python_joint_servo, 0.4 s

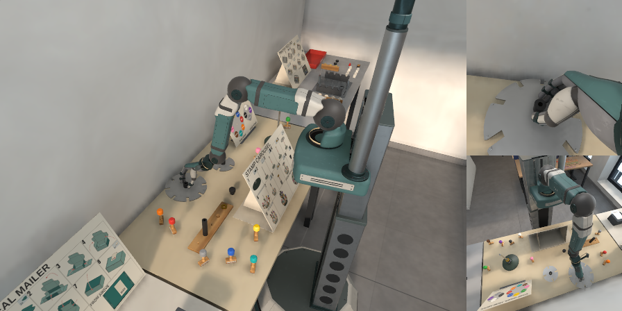R joints 0 76 94 -34 40, 650 30 22, 23 39 -89, 85 -52 0, 33, tips 15 22 124, 24 70 125, 6 71 125. Torso joints 796. Base. Camera 59 1140 1139, 24 -76 -61, -95 -31 1
arm.servo_j([0.006, 1.331, 1.634, -0.599, 0.701])
arm.gripper.move(0.033)
arm.move_thumb(0.015, 0.022, 0.124)
arm.move_index(0.024, 0.070, 0.125)
arm.move_middle(0.006, 0.071, 0.125)
torso.move(0.796)
base.move(0.000, 0.000, 0.000)

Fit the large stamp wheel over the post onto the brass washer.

arm.servo_j([0.004, 1.333, 1.633, -0.598, 0.703])
arm.gripper.move(0.020)
arm.move_thumb(0.015, 0.028, 0.124)
arm.move_index(0.024, 0.062, 0.125)
arm.move_middle(0.006, 0.064, 0.125)
